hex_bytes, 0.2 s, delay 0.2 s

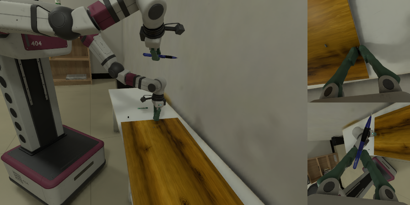R 17 95 636, 13 71 70, -13 71 -70, 10. L 49 480 808, 1 100 -2, -26 2 96, 5. Camera 510, 3 43 90, 100 -7 0

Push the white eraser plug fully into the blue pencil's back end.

800800800800800800FEB7FD80D8078B58047FEEC2
